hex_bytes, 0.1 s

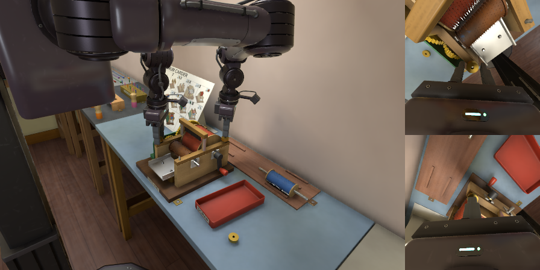R 99 425 769, 0 100 0, -22 0 -98, 0. L -139 443 750, -1 100 0, -15 0 -99, 36. Base. Camera 1444, 2 49 87, 100 -4 0

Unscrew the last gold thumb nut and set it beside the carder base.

7F77FC7F980B7FDAB3FFA7FF80580780D7FFA83ABE800800800
